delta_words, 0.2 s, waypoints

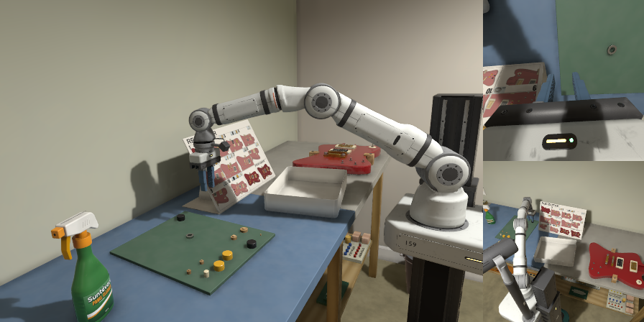R -134 367 1049, 0 100 0, -51 0 -86, 31. Base. Camera 501, -1 26 96, 100 5 0

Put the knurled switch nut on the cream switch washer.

R right 0 B527499507
